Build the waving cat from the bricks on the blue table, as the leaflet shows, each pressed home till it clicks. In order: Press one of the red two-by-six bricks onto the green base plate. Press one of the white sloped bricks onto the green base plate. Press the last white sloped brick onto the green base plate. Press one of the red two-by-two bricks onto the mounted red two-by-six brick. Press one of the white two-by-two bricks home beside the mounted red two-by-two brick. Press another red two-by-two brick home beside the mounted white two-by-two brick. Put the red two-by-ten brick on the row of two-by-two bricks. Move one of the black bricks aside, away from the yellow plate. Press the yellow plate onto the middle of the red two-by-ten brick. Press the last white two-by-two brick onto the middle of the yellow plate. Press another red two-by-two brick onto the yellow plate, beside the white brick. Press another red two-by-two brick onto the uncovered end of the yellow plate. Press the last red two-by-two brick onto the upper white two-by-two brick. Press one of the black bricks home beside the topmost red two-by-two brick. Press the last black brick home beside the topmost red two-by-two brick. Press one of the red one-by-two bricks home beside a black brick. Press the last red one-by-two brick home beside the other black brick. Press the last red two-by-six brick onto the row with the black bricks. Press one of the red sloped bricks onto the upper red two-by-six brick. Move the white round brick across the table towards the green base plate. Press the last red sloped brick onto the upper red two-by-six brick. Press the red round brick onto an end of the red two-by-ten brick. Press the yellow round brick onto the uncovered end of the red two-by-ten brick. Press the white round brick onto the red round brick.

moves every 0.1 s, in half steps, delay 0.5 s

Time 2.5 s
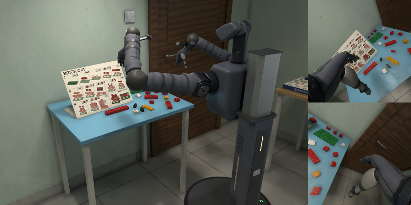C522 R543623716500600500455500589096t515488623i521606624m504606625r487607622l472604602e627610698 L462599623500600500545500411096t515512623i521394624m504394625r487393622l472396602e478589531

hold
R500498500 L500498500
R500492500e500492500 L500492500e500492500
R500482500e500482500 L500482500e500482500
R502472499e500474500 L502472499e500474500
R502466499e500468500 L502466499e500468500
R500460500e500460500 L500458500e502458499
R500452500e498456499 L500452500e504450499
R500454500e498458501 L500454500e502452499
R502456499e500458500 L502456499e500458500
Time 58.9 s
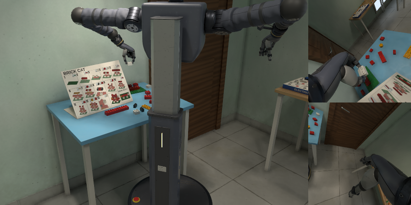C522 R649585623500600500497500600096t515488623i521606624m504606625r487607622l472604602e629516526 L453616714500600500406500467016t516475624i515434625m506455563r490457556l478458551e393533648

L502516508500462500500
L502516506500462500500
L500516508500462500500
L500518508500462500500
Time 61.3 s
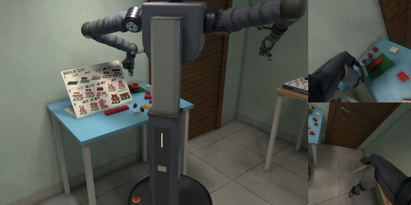C522 R649585623500600500497500600096t515488623i521606624m504606625r487607622l472604602e629516526 L454639723500600500544500410016t514475624i515434625m506455563r490457556l478458551e402555663

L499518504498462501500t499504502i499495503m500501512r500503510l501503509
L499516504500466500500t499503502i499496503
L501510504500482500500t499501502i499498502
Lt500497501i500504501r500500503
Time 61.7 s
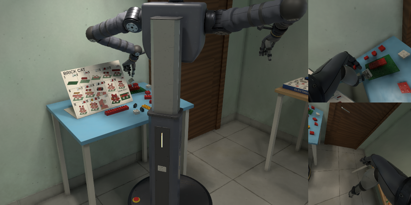C522 R649585623500600500497500600096t515488623i521606624m504606625r487607622l472604602e629516526 L453642725501600500568500427004t516468623i516442623m506455563r490457556l478458551e407561668

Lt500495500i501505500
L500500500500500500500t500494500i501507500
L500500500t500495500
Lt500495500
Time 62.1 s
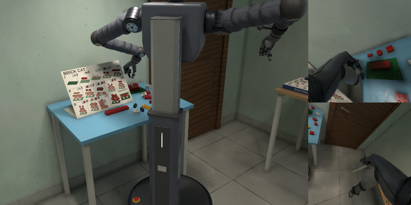C522 R649585623500600500497500600096t515488623i521606624m504606625r487607622l472604602e629516526 L453646726500600500586500448003t515467624i516442625m507457572r490460563l479461557e412568671

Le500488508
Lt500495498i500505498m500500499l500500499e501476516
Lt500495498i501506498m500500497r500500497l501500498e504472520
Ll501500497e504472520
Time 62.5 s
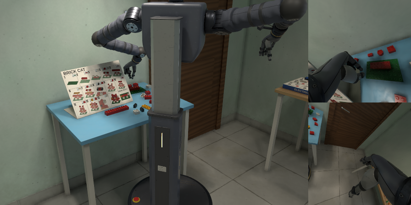C522 R649585623500600500497500600096t515488623i521606624m504606625r487607622l472604602e629516526 L453647726500600500587500450000t515463624i517446626m506456574r490460566l479461560e413568672

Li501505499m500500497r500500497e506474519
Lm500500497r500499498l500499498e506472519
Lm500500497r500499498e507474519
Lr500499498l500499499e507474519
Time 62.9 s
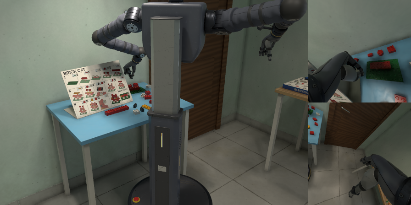C522 R649585623500600500497500600096t515488623i521606624m504606625r487607622l472604602e629516526 L453647726500600500587500450000t515460625i517448625m506456574r490460566l479461560e413566673

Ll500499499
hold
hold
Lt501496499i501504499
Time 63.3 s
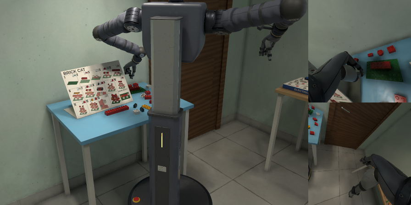C522 R649585623500600500497500600096t515488623i521606624m504606625r487607622l472604602e629516526 L453647726500600500587500450000t515460624i517449626m507456570r490460563l479461557e414560678

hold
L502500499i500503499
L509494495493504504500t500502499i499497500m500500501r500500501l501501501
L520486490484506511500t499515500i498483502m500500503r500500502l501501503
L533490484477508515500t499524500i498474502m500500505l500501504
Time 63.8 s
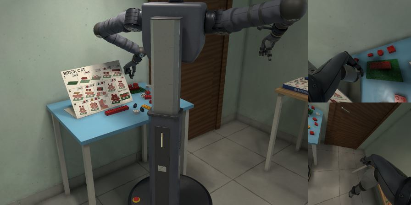C522 R649585623500600500497500600096t515488623i521606624m504606625r487607622l472604602e629516526 L453647726500600500587500450000t515460624i517449625m507456569r490459561l478460555e415557680

L540500480472512518500t500522500i498473501m500500505r500500502l500501503
L543510477472512518500i499480498r500500502l500500502e557516538
L543518475472512518500t501504500i500492498r500500502
L541524476473512520500t500501500r500500502
L539528476473512522500i500501499
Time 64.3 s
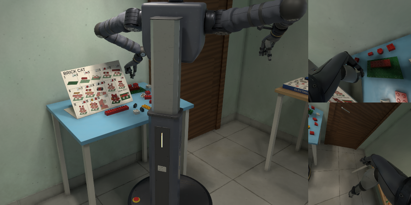C522 R649585623500600500497500600096t515488623i521606624m504606625r487607622l472604602e629516526 L455645725497600494585500448000t515464624i517448626m507456570r490459562l479460556e417557682

L538532479473512522500t500499500r500501501
L536538481473512522500i500501500
L534542482475512522500
L530542483475512522500
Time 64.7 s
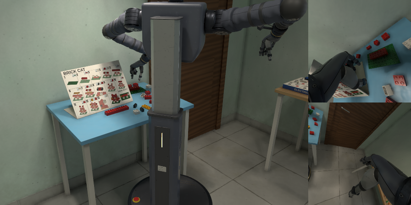C522 R649585623500600500497500600096t515488623i521606624m504606625r487607622l472604602e629516526 L464647719482595475581500441033t515486624i515420626m507456574r490459564l478461559e428561689

L527546484476512524500
L524546489479512523500
L516544491484508517500e570534490
L511538495491504511500
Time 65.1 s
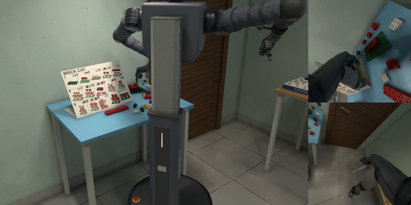C522 R649585623500600500497500600096t515488623i521606624m504606625r487607622l472604602e629516526 L471653714464584459575500434032t515485625i515421625m507456574r490460566l478461560e444568694

L505524496
L500508500500502500500
hold
hold
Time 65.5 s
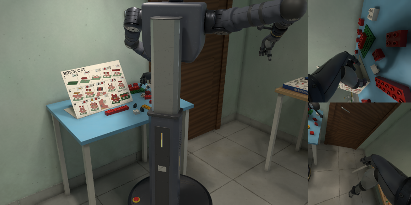C522 R649585623500600500497500600096t515488623i521606624m504606625r487607622l472604602e629516526 L477663710446567449569500427031t515485625i515421626m507456575r490460566l478461560e462578694

L500510500500498500500t500497500i500504500
L498520501500494500500t500495500i500506500
L500528500t500495500i500506500
L500530500t500496500i500507500
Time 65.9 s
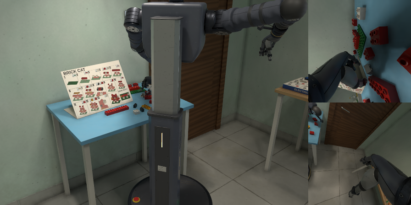C522 R650585623500600500497500600096t515488623i521606624m504606625r487607622l472604602e629516526 L478668709442562447567500426031t515485625i515421626m507456575r490460566l478461560e469582692

L499526498t502496500i500507500
L495522497t506496501i500507500
Lt509495501i500507500
Lt511494501i500507500
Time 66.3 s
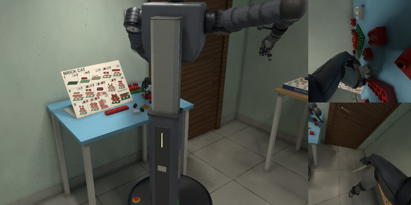C522 R649585623500600500497500600096t515488623i521606624m504606625r487607622l472604602e629516526 L478671709443562446569500428026t515482625i515426626m507456574r490460566l478461560e472584691

L492512494t512493501i500503500
L492506494t512494500i501505498m500500499
L494480493504502499500t512489499i501509497m500500497r500500498l500500498
L496450495507506496500t511486498i502513496r500500497l501500497
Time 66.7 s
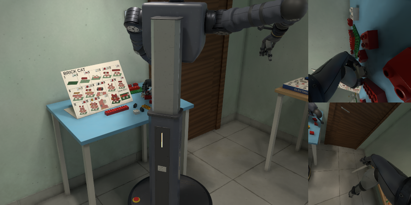C522 R650586622500600500497500600096t515488623i521606624m504606625r487607622l472604602e629516526 L479673710444562445569500428020t504479623i515433626m507456574r490460566l478461560e474586689

L504430499511514488500t504486497m500500497e437444533
L510428499516522483500t502492499i501507498m500500497r500500497l501499497e435438529
L514432498517524479500m500500497r500500497
L516436499516524477500t501503502i499496503m500500504r500500503l500501503
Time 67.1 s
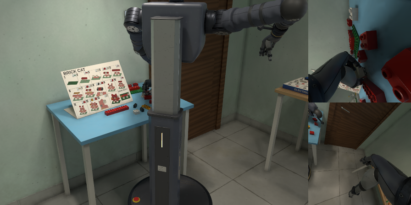C522 R650586623500600500497500600096t515488623i521606624m504606625r487607622l472604602e629516526 L479674710444562445569499428018t504479624i515436626m507456574r490460566l478461560e474586689

L517442501514524477500t500502502l500501504
L511468501509514487500t500500502i499497503
Lt500497501i500503501
Lt500495500i501505500r500500501
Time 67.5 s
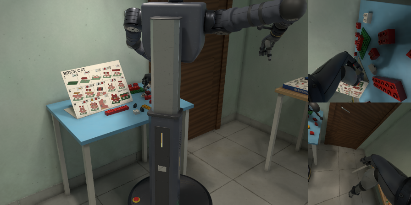C522 R649585623500600500497500600096t515488623i521606624m504606625r487607622l472604602e629516526 L479661710444570456562500421000t514465622i517448622m507456571r490460563l479460557e461576695

L502500499500500500500t500499500i500501500
L504492493504504493500t500510500i499486499
L506484486506510486500t500519500i498476500
L510492478510514478500t500520500i499475500
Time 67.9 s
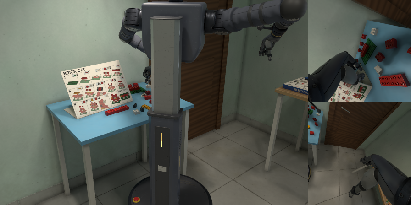C522 R649585623500600500497500600096t515488623i521606624m504606625r487607622l472604602e629516526 L483650710450582473549500413001t515466624i516444626m507456574r490460565l479461559e451567697

L515508471513516473500i500485499
L516520468513518471500i500494499
L515528471510518470500
L512534476510518470500
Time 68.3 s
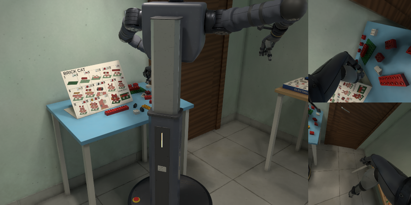C522 R650585623500600500497500600096t515488623i521606624m504606625r487607622l472604602e629516526 L483650710451583474548500412000t515465624i516445626m507456574r490460566l479461559e450567697

L509538481510518470500
L504540484508518469500e467504480
L501540487506516469500
L500536492505514476500
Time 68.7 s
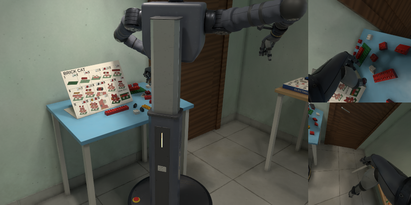C522 R649585623500600500497500600096t515488623i521606624m504606625r487607622l472604602e629516526 L487651705465593487537500407030t515484624i515422625m507456574r490460566l479461559e443566694

L501532496503510482500
L499520498502506491500
hold
L500500500
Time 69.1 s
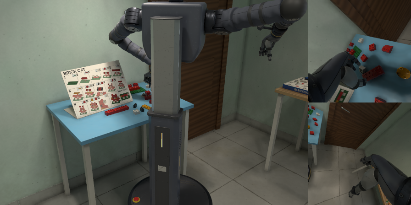C522 R649585623500600500497500600096t515488623i521606624m504606625r487607622l472604602e629516526 L490659701486599497524500403032t515485624i515421625m507456574r490460566l479461559e435568690

hold
Lt500497500i500502500
L500510500t500494500i500505500
L502522501
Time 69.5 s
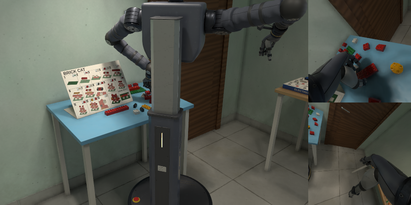C522 R649585623500600500497500600096t515488623i521606624m504606625r487607622l472604602e629516526 L490666700500600500516500401032t515485624i515421625m507456574r490460566l479461559e431570687

L502528501499500498500t500495500i500505500
L501528502t500496500i500504500
L500522500t500496500i500504500
L499514498t500496500i500504500
L498508501t500496500i500504500
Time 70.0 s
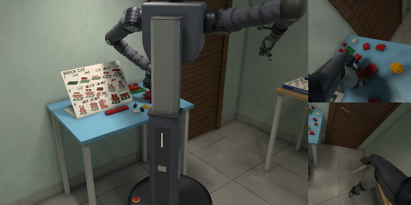C522 R649585623500600500497500600096t515488623i521606624m504606625r487607622l472604602e629516526 L490667700500600500516500401028t515483624i515423625m507456574r490460566l479461559e431570686

Lt500496500i500504500
L500500500t500500499i499500500
L500498500t501493498i501507498m500500499r500500499l500500499
L501474498500498500500t501484496i502515496m500500497r500500497l500500497e498486507
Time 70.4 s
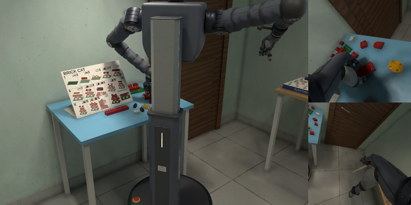C522 R649585623500600500497500600096t515488623i521606624m504606625r487607622l472604602e629516526 L491673700501600500516500401020t515477624i515429625m507456574r490460566l479461559e433573686

L507444494500494500500t502477493i504522493l501500497e493474510
L533450478500484500500m500500497r500500497e520500511
L566476454500474500500m500500497r500500497l501499498e561540510
L580496429501468502500t502479494m500500497r500500497l500500498e586566502
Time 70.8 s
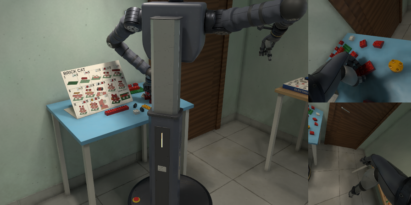C522 R649585623500600500497500600096t515488623i521606624m504606625r487607622l472604602e629516526 L491673700501600500516500401017t515475625i515431625m507456574r490460566l479461559e433574686

L574502416501466502500i502522493m500500497r500500497l500500498e588574489
L565504408500468500500m500500497r500500497l500500498e583574476
L559506408500472500500e578570467
L548512422498482501500i502521493m500500497r500499498l500499498e565556467
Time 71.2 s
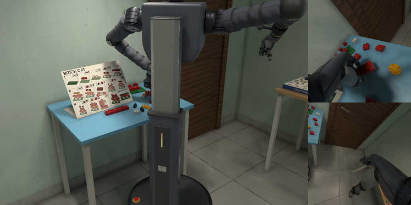C522 R649585623500600500497500600096t515488623i521606624m504606625r487607622l472604602e629516526 L493665698501600500522500402014t515473624i516432625m507456571r490460563l479461557e434572687

L535518442
L518514468500498500500m500500497r500499498l500499498
L505506490
hold
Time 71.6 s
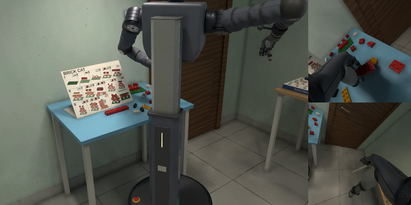C522 R650586623500600500497500600096t515488623i521606624m504606625r487607622l472604602e629516526 L509665681500600500545500410014t515473624i517432625m507456568r490460560l479461554e452587685

Lt503479493m500499499r499499499l500499499
hold
L500510500
L500522500500502500500r500498500
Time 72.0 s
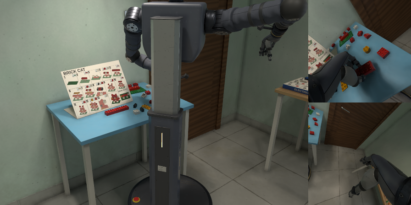C522 R650585623500600500497500600096t515488623i521606624m504606625r487607622l472604602e629516526 L517668667500600500552500415014t515473624i516433625m507456564r491459558l479459552e462596679

L500524500
L498520499
L498514499
L500508500
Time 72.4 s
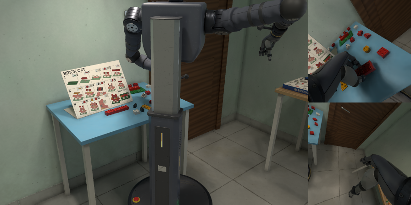C522 R649585623500600500497500600096t515488623i521606624m504606625r487607622l472604602e629516526 L517668668500600500552500415014t516473624i516432625m507455563r490459556l478458551e462596679

L501504502
L500502500
hold
hold
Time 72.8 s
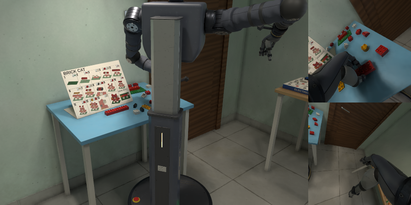C522 R649585623500600500497500600096t515488623i521606624m504606625r487607622l472604602e629516526 L517672668500600500551500414014t516473624i516432625m507455563r490457556l478458551e463597678

Lt501487497i501513497
L500500500t500498500i500502500
Lt500501500i500499500
Lt500502500i500498500
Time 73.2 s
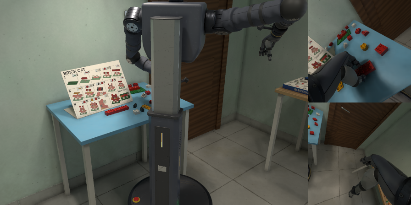C522 R649585623500600500497500600096t515488623i521606624m504606625r487607622l472604602e629516526 L517674667500600500551500414014t516473624i516432625m507455563r490457556l478458551e463598677

Lt500503500i500497500
Lt500507500i500494500m500501502r500501501l500501501
Lt500509500i500491500m500501506r500500503l501503503
Li500494500m500502507r500502506l500501504
Lm500501507r500501503l500501503
Lm499500506r500503504l500500505
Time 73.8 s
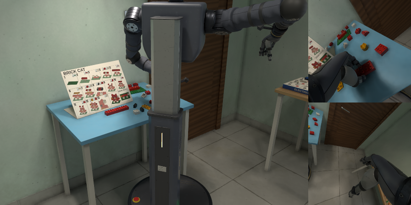C522 R649585623500600500497500600096t515488623i521606624m504606625r487607622l472604602e629516526 L517674667500600500551500414018t516475624i516430625m507455563r490457556l478458551e463598677

Lr500501505
Ll501500504
L500498500i499499500m500500501r500500502
Lr500500501
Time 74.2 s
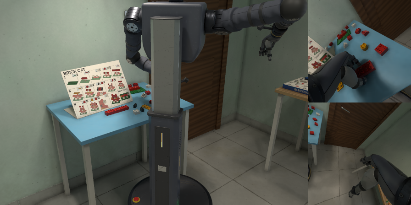C522 R649585623500600500497500600096t515488623i521606624m504606625r487607622l472604602e629516526 L517674667500600500551500414029t515483624i516422625m507456568r490458559l478460553e463598677

L499488502
L494464508e492484517
L479452521e474472526
L450468543e446460528
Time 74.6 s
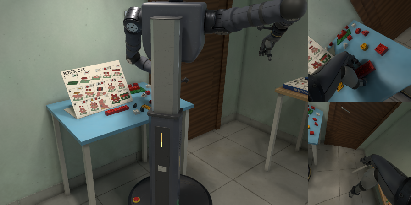C522 R649585623500600500497500600096t515488623i521606624m504606625r487607622l472604602e629516526 L517674667500600500551500414031t515485624i516422625m506456574r490460565l478461558e463598677

L428488560e426452523
L417496565e418448517
L416500564499498502500e424450511
L420500562493496510500e440454509
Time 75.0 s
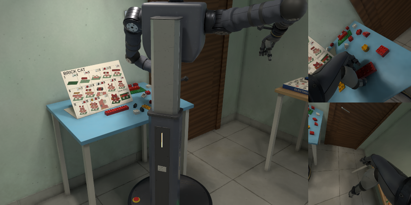C522 R649585623500600500497500600096t515488623i521606624m504606625r487607622l472604602e629516526 L517670668500600500551500414031t516485624i515421625m506457574r490460566l479461559e462596679

L429500558487492518500e461460509
L443498549484490525500
L458498541483490528500
L467500537481490528500
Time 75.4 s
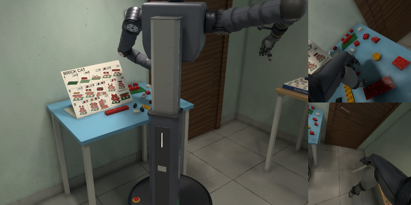C522 R649585623500600500497500600096t515488623i521606624m504606625r487607622l472604602e629516526 L503665680500600500551500414031t516485624i515421625m506457574r490460566l479461559e447586684

L472500533479488529500
L475500530479488529500
L479500529479490527500
L482500530479490527500
